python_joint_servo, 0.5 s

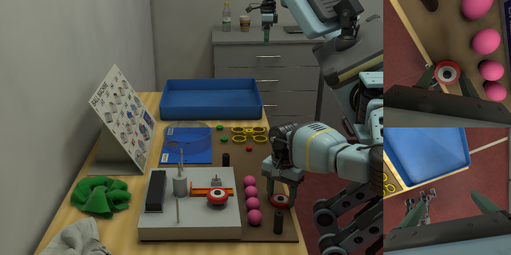R joints 39 119 8 103 122 -98 15, 380 -486 294, 0 0 -100, 0 -100 0, 110. L joints 119 87 -98 139 82 -83 -67, 331 358 23, 0 0 -100, 87 -50 0, 57. Torso joints 347. Base. Camera 413 1374 728, 15 -89 -42, -99 -16 -3
right.servo_j([0.682, 2.073, 0.134, 1.801, 2.125, -1.707, 0.268])
right.gripper.move(0.110)
left.servo_j([2.076, 1.514, -1.716, 2.425, 1.430, -1.452, -1.176])
left.gripper.move(0.057)
torso.move(0.347)
base.move(0.000, 0.000, 0.000)

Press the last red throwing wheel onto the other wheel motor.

right.servo_j([0.680, 2.073, 0.135, 1.800, 2.125, -1.707, 0.268])
left.servo_j([2.155, 1.429, -1.600, 2.325, 1.582, -1.575, -1.199])
left.gripper.move(0.049)
